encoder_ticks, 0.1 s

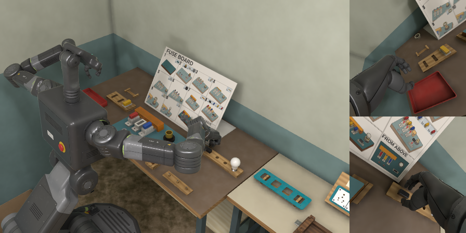R joints 114 67 -123 110 59 -47 57, 517 -323 46, 0 0 -100, 100 2 0, 33, tips 15 23 124, 23 71 126, 6 71 125, -10 40 66, -22 39 60. L joints 142 104 -114 130 79 -80 28, 362 408 171, 0 -1 -100, -100 0 0, 30, tips 15 -24 124, 24 -70 125, 7 -70 125, -10 -40 66, -22 -39 60. Torso joints 222. Base. Camera -507 -1193 1272, 53 58 -62, 74 -67 1
3346,2806,654,3303,2722,1509,2701,33,15,23,124,23,71,126,6,71,125,-10,40,66,-22,39,60,3662,3226,754,3528,2944,1143,2368,30,15,-24,124,24,-70,125,7,-70,125,-10,-40,66,-22,-39,60,222,0,0,2048

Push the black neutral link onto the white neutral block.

3333,2796,635,3301,2680,1525,2742,26,15,28,124,23,66,126,6,66,125,-10,40,66,-21,39,60,3691,3230,730,3528,2941,1136,2367,31,15,-24,124,24,-70,125,7,-70,125,-10,-40,65,-22,-39,60,223,0,0,2048
